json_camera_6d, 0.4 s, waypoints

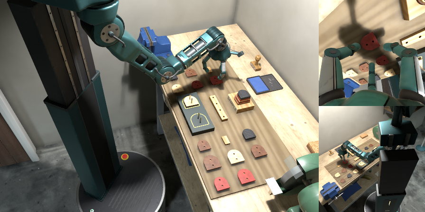R 271 -167 1390, 0 67 75, -69 54 -48, 65, tips 0 -41 152, 35 20 152, -35 20 152. Base. Camera 1870, -1 -66 -75
{"arm": {"position": [0.271, -0.167, 1.390], "rotation": [0.719, 0.518, -0.462, -0.695, 0.537, -0.479], "gripper": 0.065, "thumb": [0.000, -0.041, 0.152], "index": [0.035, 0.020, 0.152], "middle": [-0.035, 0.020, 0.152]}, "base": [0.000, 0.000, 0.000]}

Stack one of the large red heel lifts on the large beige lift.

{"arm": {"position": [0.279, -0.148, 1.421], "rotation": [0.720, 0.516, -0.464, -0.694, 0.546, -0.470], "gripper": 0.065, "thumb": [0.000, -0.040, 0.152], "index": [0.035, 0.021, 0.152], "middle": [-0.035, 0.020, 0.152]}, "base": [0.000, 0.000, 0.000]}
